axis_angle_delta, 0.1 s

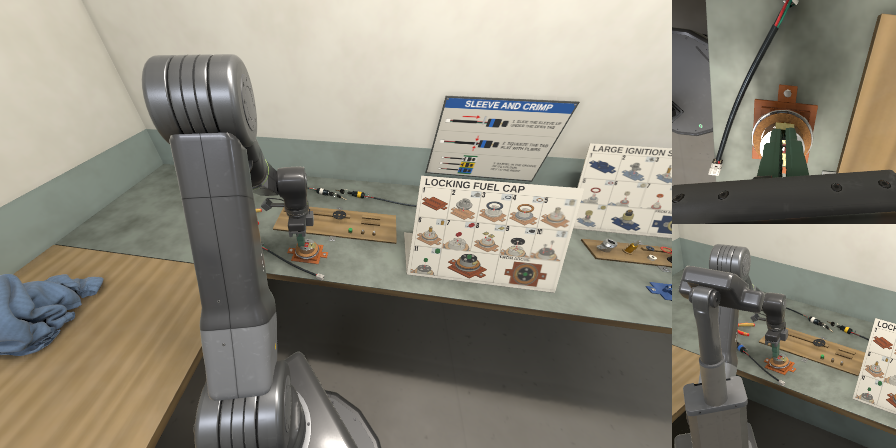R 434 -288 56, 0 0 -100, 83 -55 0, 4. Camera -100 -49 643, 61 -43 -67, -58 -82 0

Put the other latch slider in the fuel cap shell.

position: 0.0 0.0 0.0; gripper: 1.9
